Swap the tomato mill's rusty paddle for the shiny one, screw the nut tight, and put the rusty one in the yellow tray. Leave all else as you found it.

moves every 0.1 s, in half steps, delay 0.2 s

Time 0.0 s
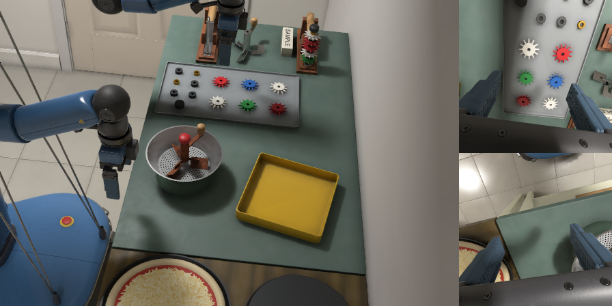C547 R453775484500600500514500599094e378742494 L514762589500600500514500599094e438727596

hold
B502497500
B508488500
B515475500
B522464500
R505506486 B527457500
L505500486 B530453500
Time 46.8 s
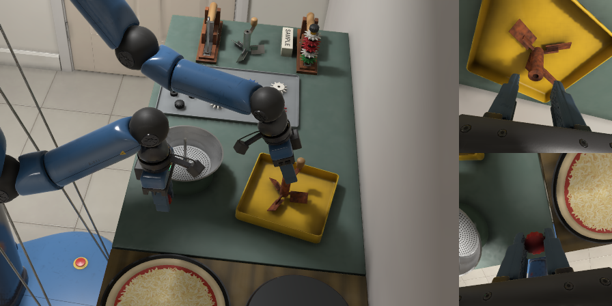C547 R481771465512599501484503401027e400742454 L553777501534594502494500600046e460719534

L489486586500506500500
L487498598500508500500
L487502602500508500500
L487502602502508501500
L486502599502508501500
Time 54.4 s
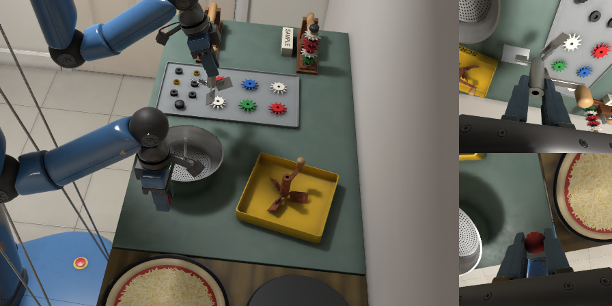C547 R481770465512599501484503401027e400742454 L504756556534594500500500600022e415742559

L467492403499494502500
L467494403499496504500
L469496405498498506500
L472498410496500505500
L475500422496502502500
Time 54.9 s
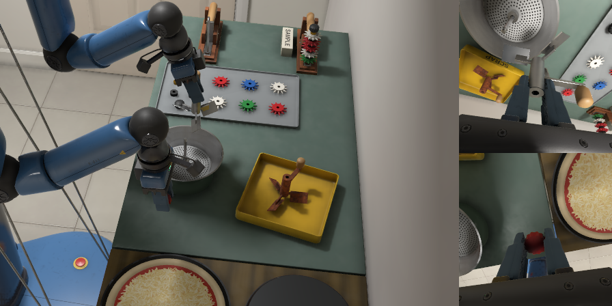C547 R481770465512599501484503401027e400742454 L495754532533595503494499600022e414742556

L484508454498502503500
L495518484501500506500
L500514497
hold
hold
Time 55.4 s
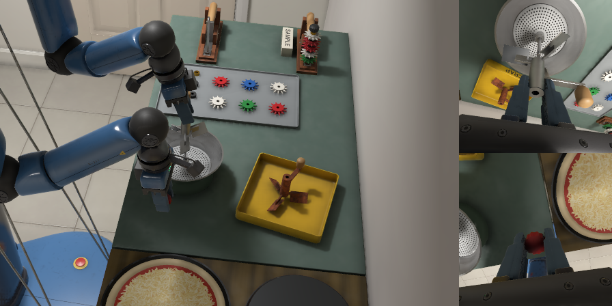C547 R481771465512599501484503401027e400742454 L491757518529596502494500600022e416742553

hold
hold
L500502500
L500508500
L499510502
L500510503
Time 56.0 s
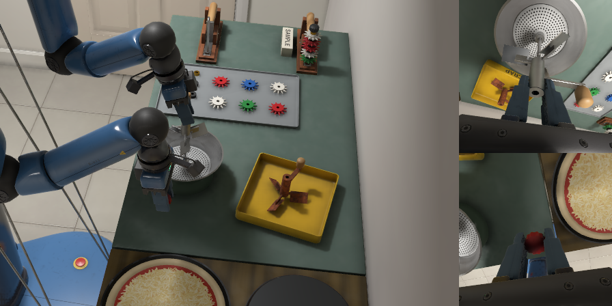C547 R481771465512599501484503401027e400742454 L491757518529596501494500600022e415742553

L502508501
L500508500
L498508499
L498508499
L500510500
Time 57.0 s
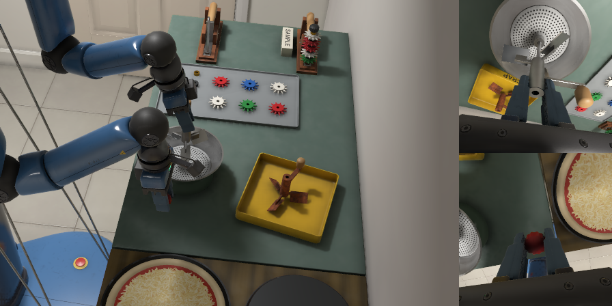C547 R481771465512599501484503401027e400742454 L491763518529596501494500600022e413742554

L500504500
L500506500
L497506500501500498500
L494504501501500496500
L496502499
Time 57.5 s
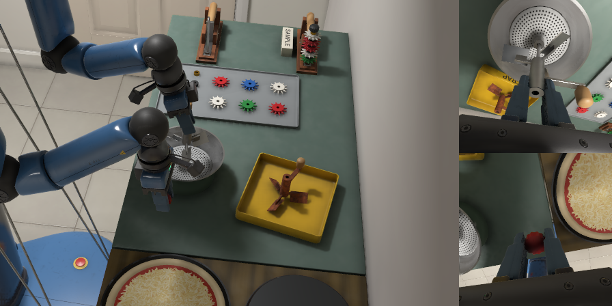C547 R481771465512599501484503401027e400742454 L492765518529596502494500600022e412742555

hold
hold
hold
L497510500501500496500
L494522501500500493500
L496534499
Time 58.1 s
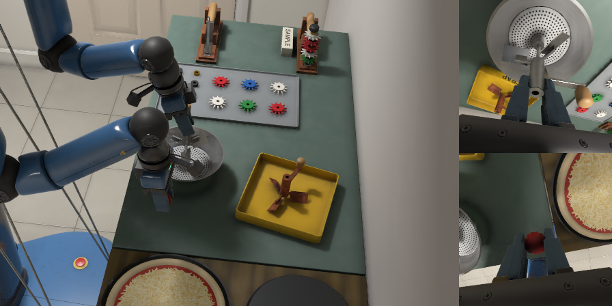C547 R481771465512599501484503401027e400742454 L491766518531595502494500600022e411742556

L497542500
L497544500
L500540500
L500528500
L500516500
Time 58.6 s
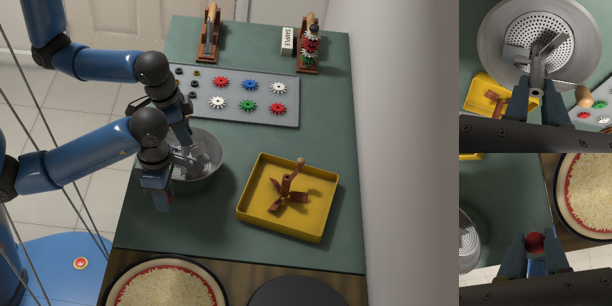C547 R481770465512599501484503401027e400742454 L491776518534594502494500600022e406743559

hold
L497502500
hold
hold
L500498500
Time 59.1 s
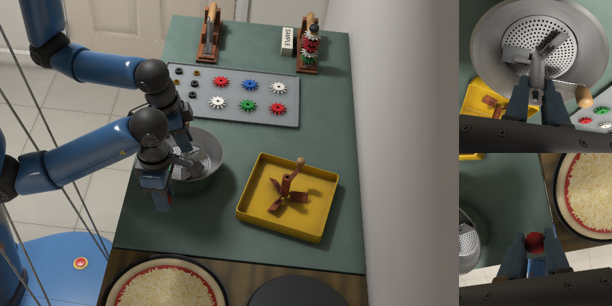C547 R481770465512599501484503401027e400742454 L491780518534594502494500600022e405743559

hold
hold
hold
L500500500501500498522
hold
L500500500500500500500
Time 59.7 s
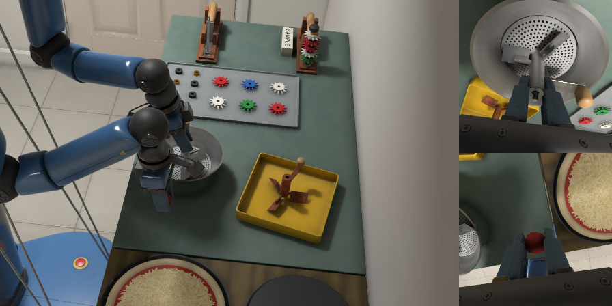C547 R481771465512599501484503401027e400742454 L491780518534594502494500600022e405743559

hold
hold
hold
hold
hold
hold
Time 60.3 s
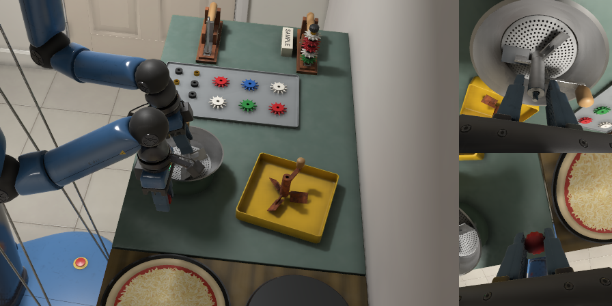C547 R481771465512599501484503401027e400742454 L491780518534594502494500600044e405743559

L499488502
L497474500
L496458502497498500500
L492446507494496501500
L484460518489488502500
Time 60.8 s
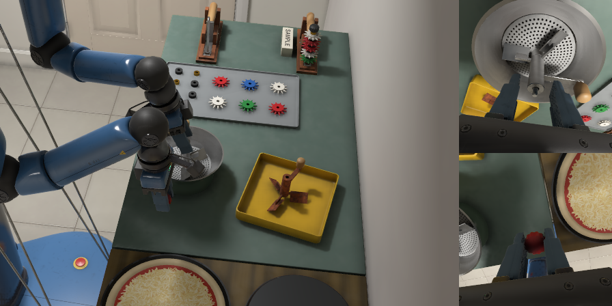C547 R481771465512599501484503401027e400742454 L491778518534594502494500600044e405743559

L471484529482480504500
L465496534476478505500
L464498535476478505500
L465500537476476505500
L467500535476476505500
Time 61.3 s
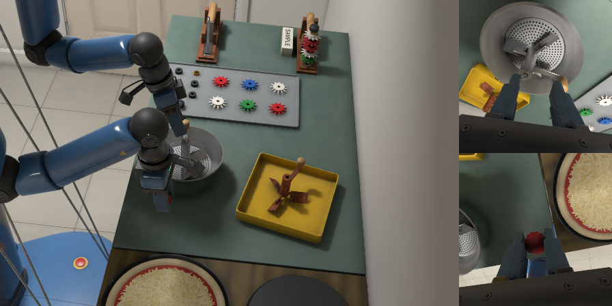C547 R481771465512599501484503401027e400742454 L485769524532594493481514597044e400742562

L466498532476476505500
L466498532476476505494
L473510527476476505500
L479526519476478505487
L485536514478478503500
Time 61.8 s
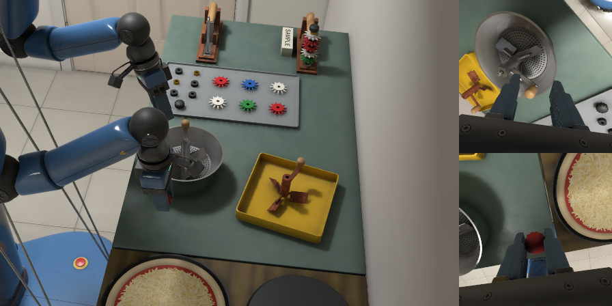C547 R481771465512599501484503401027e400742454 L475769533531593478458534584044e384740565

L489538512479478505500
L492532507483484503500
L495522504489490502500
L498510503496494502500
L499502502500498500497
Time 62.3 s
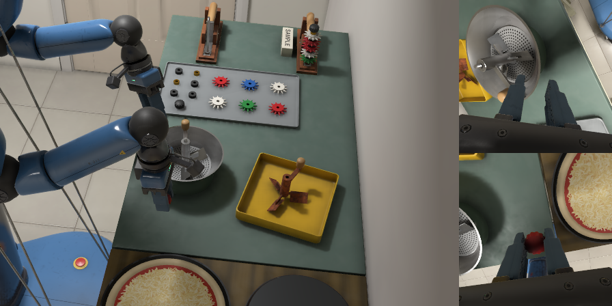C547 R481770465512599501484503401027e400742454 L471778537533588466442547566031e373737560

hold
hold
hold
hold
hold
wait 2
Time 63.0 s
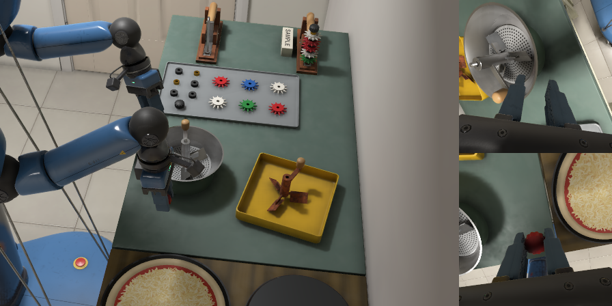C547 R481771465512599501484503401027e400742454 L471779538533588465440548564031e372736560

hold
hold
R502500514500496500500 L506514495
R506500529499492502500 L512528491
R511498553499486504500 L514534488
R513498574499482504500 L515536486
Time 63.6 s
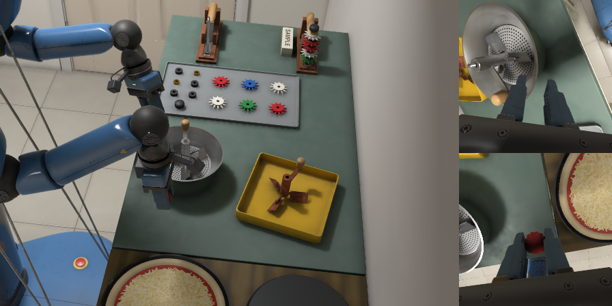C547 R481771467512599501487503401027e400742454 L472781537533588465440548564028e372736560

R514500585499478504500 L513530490
R515500591498476506500 L508520493
R515498591498476506500 L502510497
R515498591499476504500
R515500591499474504500
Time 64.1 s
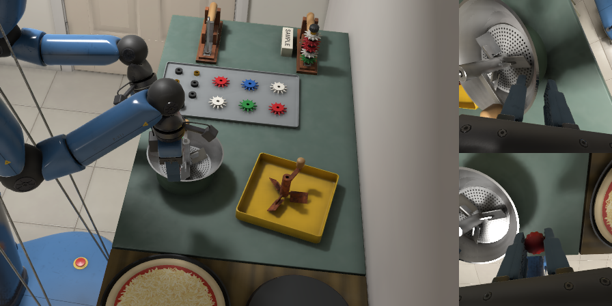C547 R485770489506600501506500400027e410740460 L475789534533588465440548564028e376738562

R515500591498474506500
R516498586498476506500
R513500577499480504500
R507510548500488503500
R504516518
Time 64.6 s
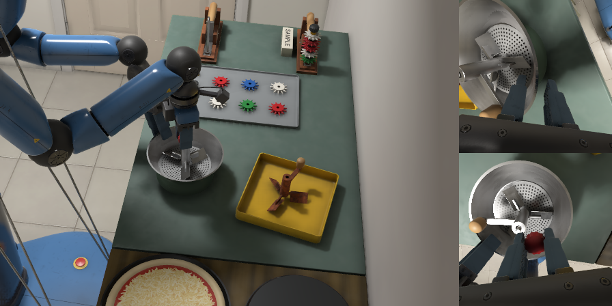C547 R489770514501600499529499404027e422734472 L475789534533588465440548564028e376738562

R500512503
L500498497
hold
L500500500500500500472
hold
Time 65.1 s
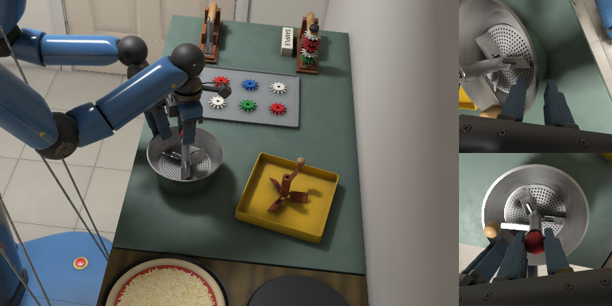C547 R490773518500600500533500405027e425732475 L475789534533588465440548564028e376738562

hold
hold
hold
hold
hold
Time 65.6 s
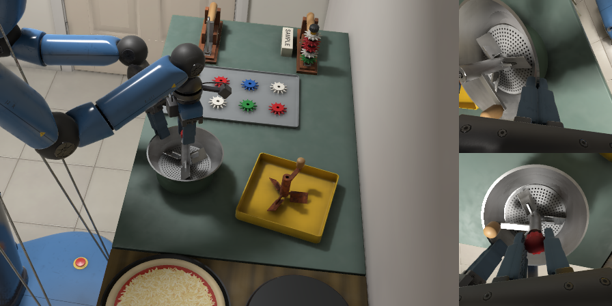C547 R490773518500600500533500405027e425732475 L475789534534587464440550563004e375737562

L499502502502500504500
hold
hold
R497500500
R497502500
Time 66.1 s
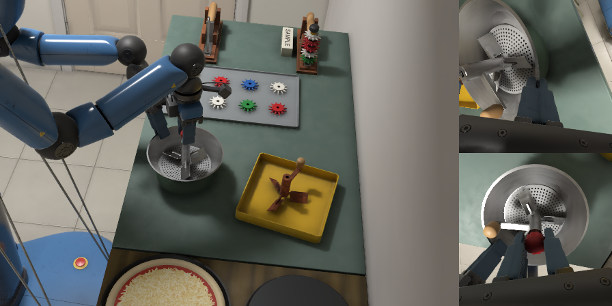C547 R490773518500600500533500405027e425732475 L475789534535586463441551563004e375737562

R500504500
R500506500
R500506500500506500500
R500506500500516500500
R500506500500526500500
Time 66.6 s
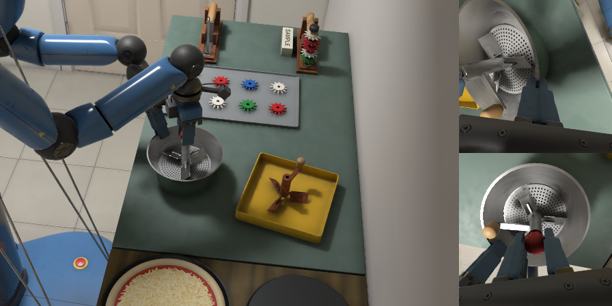C547 R490774518500600500532500405027e424733475 L475789534535586463441551563003e375737562

R500508500500534500500
R500510500500548500500
R500508500500554500500
R502502501501534498500
R500500500501512498500
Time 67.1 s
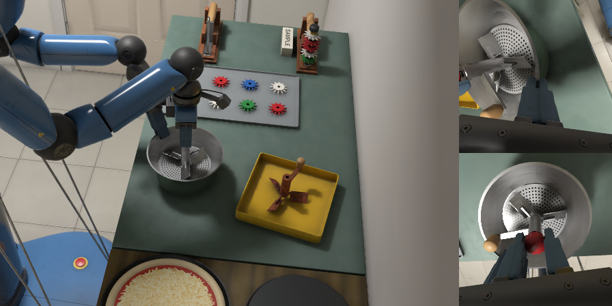C547 R489776518500600500499500400027e424733475 L475789534535586463441551562003e375737562

R500500500500502500500
hold
R500500500500506500500
R500502500500544500500
R500502500500586500500
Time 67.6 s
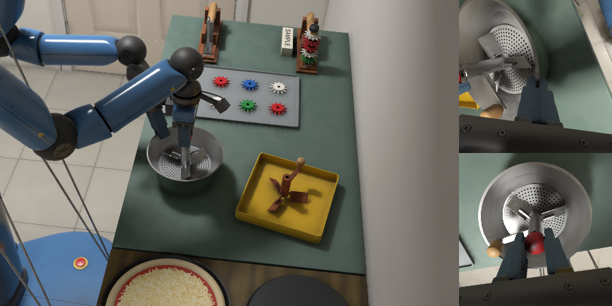C547 R489776518500600500487500401027e424733475 L475789534535586463441551563003e375737562

R500502500500604500500
R500502500500606500500
R500502500500606500500
R500502500500608500500
R500502500500608500500
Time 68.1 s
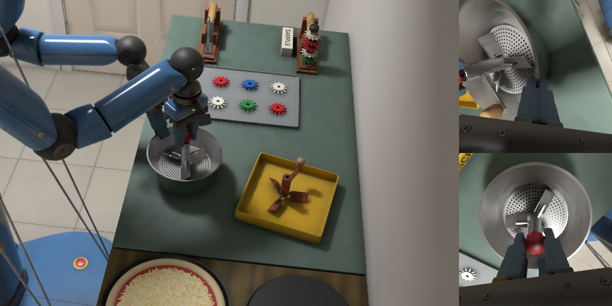C547 R489776518500600500418500443027e424733475 L475789534535586463441551562003e375737562

R500502500501606498500
R500502500501606498500
R500502500500606500500
R500502500500606500500
R500502500500608500500
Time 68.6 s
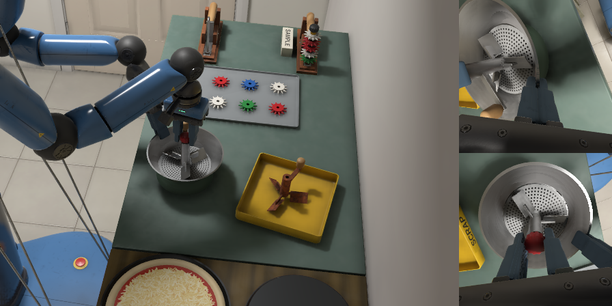C547 R490776518500600500409500541027e424733475 L475789534535586463441551562003e375737562

R500502500500608500500
R500502500500606500500
R500502500500606500500
R500502500500606500500
R500502500498606499500
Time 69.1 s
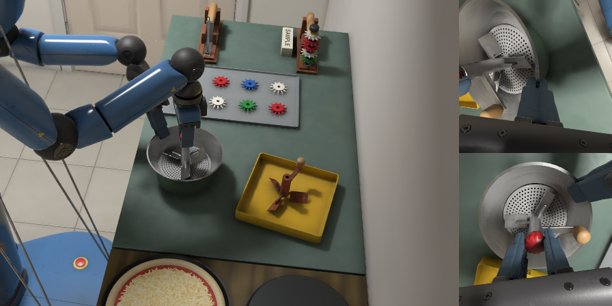C547 R490776518500600500499500600027e424733475 L475789534535586463441551562003e375737562

R499502502498606499500
R499502502500608500500
R499502502500608500500
R499502502500606500500
R499502502500606500500
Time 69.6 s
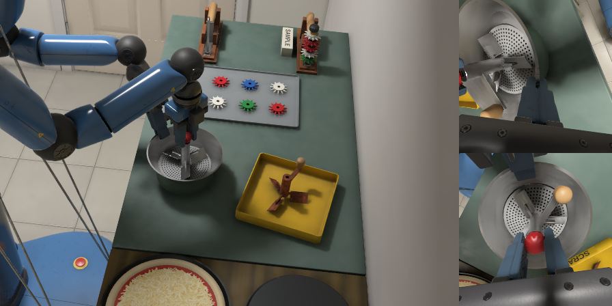C547 R490776518500600500579500561027e424733475 L475789534535586463441551562003e375737561

R499502502500606500500
R499502502500606500500
R499502502500606500500
R500502500500598500500
R502502501500562500500
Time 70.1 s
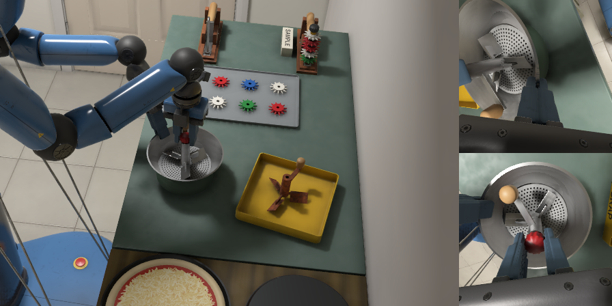C547 R489776518500600500593500464027e424733475 L475789534535586463441551562003e375737562

hold
hold
hold
R500500500500500500500
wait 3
R500500500500496500510
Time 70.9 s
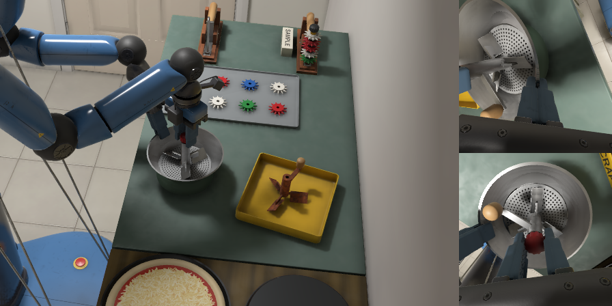C547 R489776518500600500573500432027e424733475 L475789534535586463441551562003e375737562

R500502500500486500500
R500502500500450500500
R500502500500414500500
R500502500500396500500
R502500501500394500500
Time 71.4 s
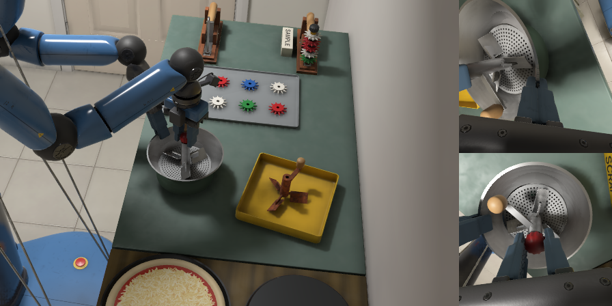C547 R489776518500600500589500454034e424733475 L475789534535586463441551562003e375737562

R500498500500394500500
R500498500500392500500
R500500500500394500500
R500500500500394500500
R500500500499394502500
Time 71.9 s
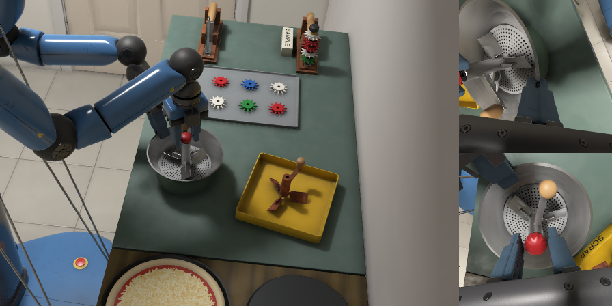C547 R489776518501600500585500552037e424733475 L475789534535586463441551562003e375737562

R500498500499394502500
R500498500500394500500
R500500500500394500500
R501500498500394500500
R501500498500394500500
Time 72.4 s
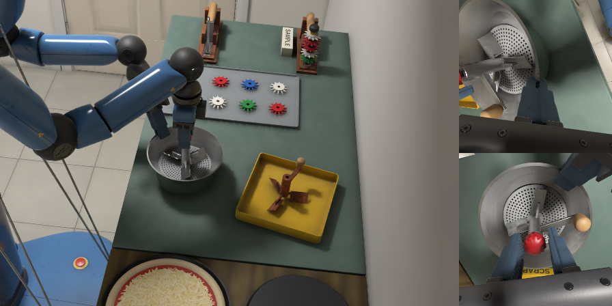C547 R489776518500600500489500599037e424733475 L475789534535586463441551562003e375737562

R500500500500394500500
R500500500500394500500
R500498500500394500500
R500498500500394500500
R500500500500394500500
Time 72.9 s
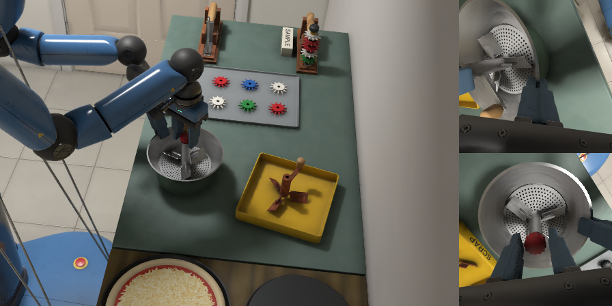C547 R490776518500600500414500552037e424733475 L475789534535586463441551562003e375737562

R500500500500394500500
R500500500500394500500
R500500500498392499500
R500500500498392499500
R500498500500394500500
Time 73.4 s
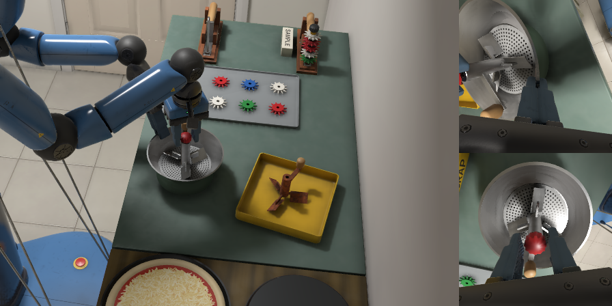C547 R490776518500600500411500454037e424733475 L475789534535586463441551562003e375737562

R500498500500394500500
R501500498500394500500
R500500500500394500500
R500500500500402500485
R500500500500436500500
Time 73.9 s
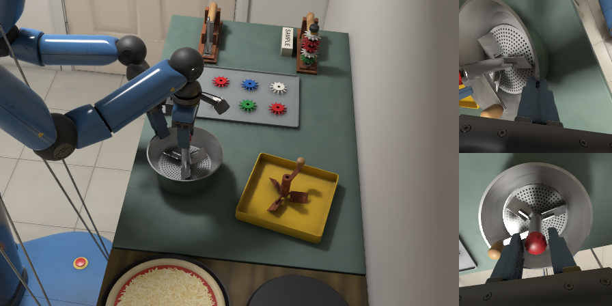C547 R490776518500600500504500400037e424733475 L475789534535586463441551562003e375737562

R498500499500482500500
R500500500500540500500
R500500500500586500500
R500500500500604500500
R500500500500606500500
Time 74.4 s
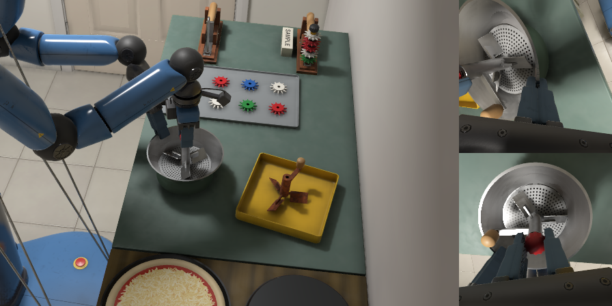C547 R490776518500600500509500400027e424733475 L475789534535586463441551562003e375737562

R500500500500608500500
R500500500500608500500
R500500500500608500500
R500500500500606500500
R500500500501606498500
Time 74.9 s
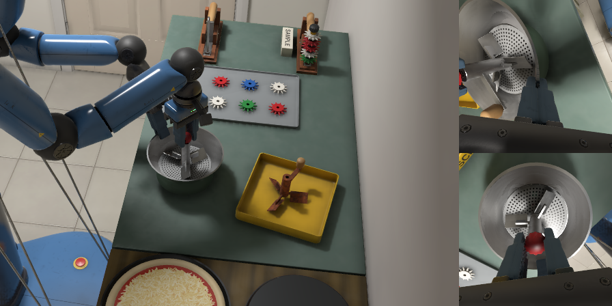C547 R490776518500600500419500441027e424733475 L475789534535586463441551562003e375737562

R500500500501608498500
R500500500500608500500
R500500500500608500500
R500500500501608498500
R500500500501606498500
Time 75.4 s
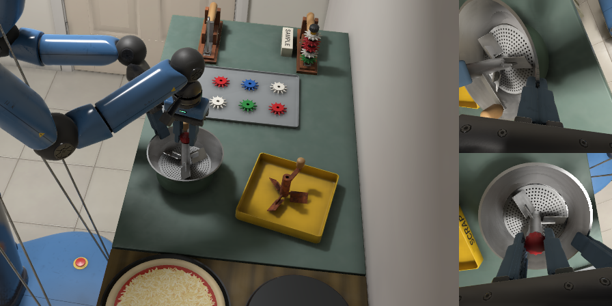C547 R490776518499600500413500549027e424733475 L475789534535586463441551562003e375737562

R500500500500606500500
R500500500500608500500
R500500500500608500500
R500500500500608500500
R500500500500608500500
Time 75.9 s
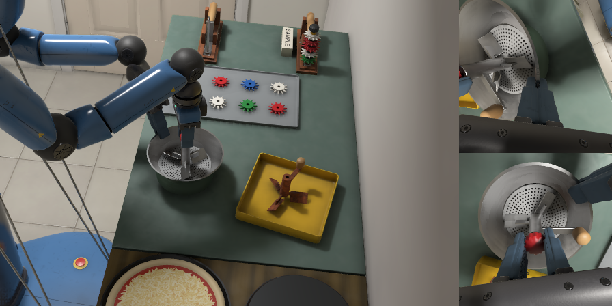C547 R490776518500600500487500599027e424733475 L475789534535586463441551562003e375737562

R500500500500606500500
R500500500500606500500
R500500500500608500500
R500500500500608500500
R500500500500608500500
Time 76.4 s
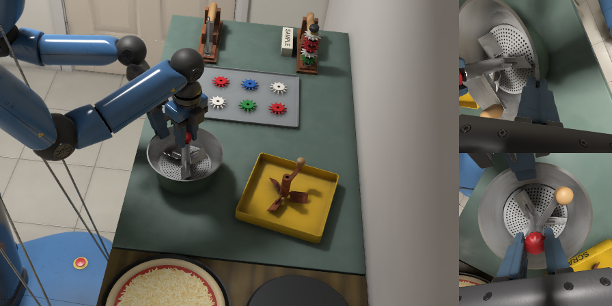C547 R490776518500600500578500562027e424733475 L475789534535586463441551562003e375737562

R500500500500606500500
R500500500500606500500
R500500500500608500500
R500500500500600500500
R500500500500562500500
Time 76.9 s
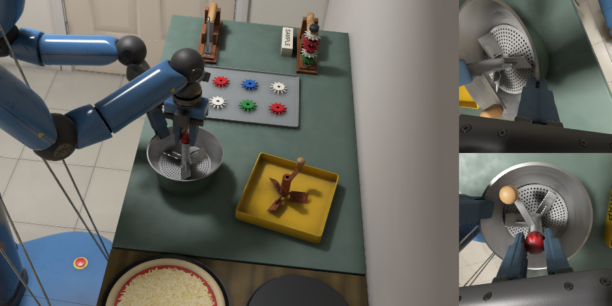C547 R490776518500600500593500464027e424733475 L475789534535586463441551562003e375737562

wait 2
R500500500500500500500
hold
R500500500500500500510
R500500500500496500500
R500500500500486500500
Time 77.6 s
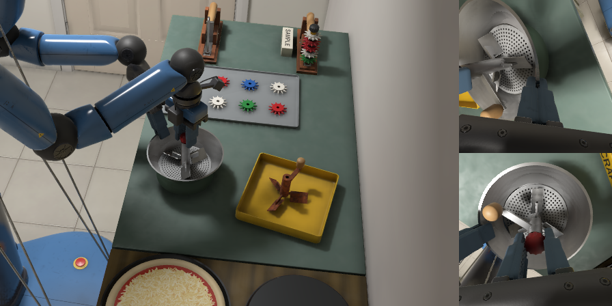C547 R490776518500600500574500432027e424733475 L475789534535586463441551562003e375737562

R500500500500452500500
R500500500500414500500
R500500500500396500500
R500500500500394500500
R500500500500394500500
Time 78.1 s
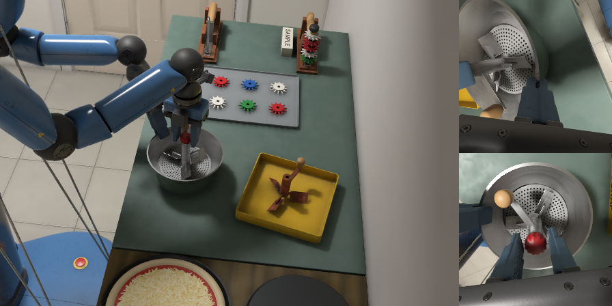C547 R490776518500600500596500473037e424733475 L475789534535586463441551562003e375737562

R500498500500394500500
R500498500500394500500
R500500500500394500500
R501500498500394500500
R501500498500394500500
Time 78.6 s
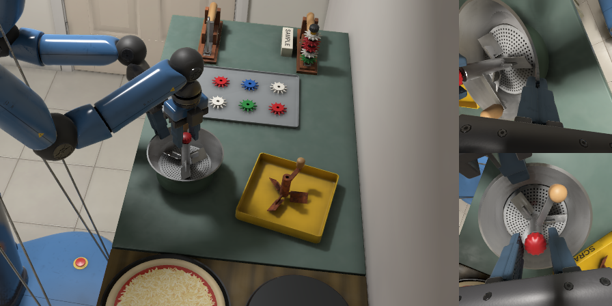C547 R489776518500600500566500575037e424733475 L475789534535586463441551562003e375737562

R500500500500394500500
R500500500500394500500
R500500500500392500500
R500500500500394500500
R500500500500394500500
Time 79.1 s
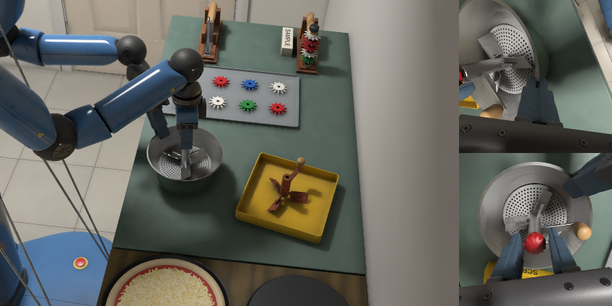C547 R490776518500600500469500595037e424733475 L475789534535586463441551562003e375737562

R500500500498394499500
R500498500498394499500
R498498499499394502500
R501500498499394502500
R501500498500394500500
